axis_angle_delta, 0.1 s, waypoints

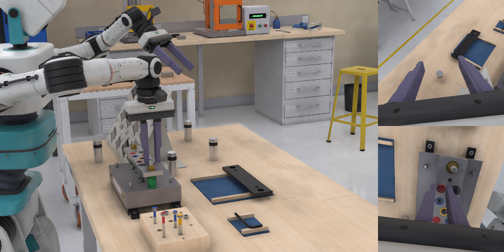R 458 -179 132, 0 0 -100, -95 -31 0, 20. L 555 192 322, 67 -37 -64, -48 -88 0, 72. Base. Camera 557 -1681 636, 0 96 -27, 100 -1 -3

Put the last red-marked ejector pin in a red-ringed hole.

right position: 0.0 -0.1 1.8; rotation: 0.49 -0.03 0.87 0.6
left position: 0.0 -0.1 0.0; rotation: 0.37 0.45 -0.82 0.7
base: 0.0 0.0 0.0
